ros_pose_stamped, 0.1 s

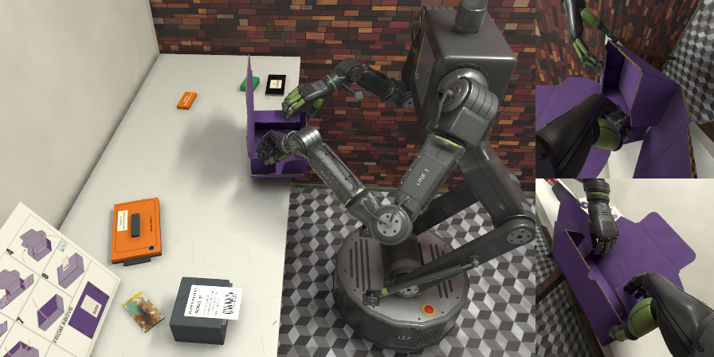R 434 -99 879, 48 10 -87, 70 55 45, 73, tips 16 4 125, 19 92 126, 4 93 126, -13 90 122, -28 92 108. L 512 107 858, 63 2 -78, -3 100 -1, 0, tips 15 -43 122, 20 -56 125, 5 -54 125, -12 -51 121, -28 -52 109. Base. Camera 378 1098 1711, 10 -73 -68, -99 -11 -2
right_pose: {position: {x: 0.4339, y: -0.0993, z: 0.8792}, orientation: {x: 0.445, y: 0.858, z: 0.161, w: 0.197}}
right_gripper: {position: 0.0735}
right_thumb: {thumb_x: 0.0158, thumb_y: 0.0043, thumb_z: 0.1254}
right_index: {index_x: 0.0194, index_y: 0.0922, index_z: 0.1256}
right_middle: {middle_x: 0.0040, middle_y: 0.0935, middle_z: 0.1255}
right_ring: {ring_x: -0.0127, ring_y: 0.0901, ring_z: 0.1218}
right_little: {little_x: -0.0280, little_y: 0.0919, little_z: 0.1079}
left_pose: {position: {x: 0.5119, y: 0.1068, z: 0.8583}, orientation: {x: -0.018, y: 0.943, z: 0.003, w: 0.332}}
left_gripper: {position: 0.0000}
left_thumb: {thumb_x: 0.0148, thumb_y: -0.0430, thumb_z: 0.1218}
left_index: {index_x: 0.0198, index_y: -0.0560, index_z: 0.1249}
left_middle: {middle_x: 0.0046, middle_y: -0.0535, middle_z: 0.1248}
left_ring: {ring_x: -0.0122, ring_y: -0.0509, ring_z: 0.1215}
left_little: {little_x: -0.0278, little_y: -0.0524, little_z: 0.1094}
base: {forward: 0.0000, left: 0.0000, turn_left: 0.000}

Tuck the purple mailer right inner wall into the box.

right_pose: {position: {x: 0.4357, y: -0.0976, z: 0.8706}, orientation: {x: 0.419, y: 0.888, z: 0.105, w: 0.160}}
right_gripper: {position: 0.0660}
right_thumb: {thumb_x: 0.0153, thumb_y: 0.0098, thumb_z: 0.1254}
right_index: {index_x: 0.0205, index_y: 0.0877, index_z: 0.1257}
right_middle: {middle_x: 0.0040, middle_y: 0.0910, middle_z: 0.1255}
right_ring: {ring_x: -0.0127, ring_y: 0.0881, ring_z: 0.1218}
right_little: {little_x: -0.0280, little_y: 0.0905, little_z: 0.1089}
left_pose: {position: {x: 0.5120, y: 0.1067, z: 0.8572}, orientation: {x: -0.018, y: 0.944, z: 0.002, w: 0.331}}
left_thumb: {thumb_x: 0.0181, thumb_y: -0.0654, thumb_z: 0.1109}
left_index: {index_x: 0.0197, index_y: -0.0409, index_z: 0.1185}
left_middle: {middle_x: 0.0049, middle_y: -0.0456, middle_z: 0.1207}
left_ring: {ring_x: -0.0116, ring_y: -0.0474, ring_z: 0.1199}
left_little: {little_x: -0.0277, little_y: -0.0524, little_z: 0.1094}
base: {forward: 0.0000, left: -0.0001, turn_left: 0.000}
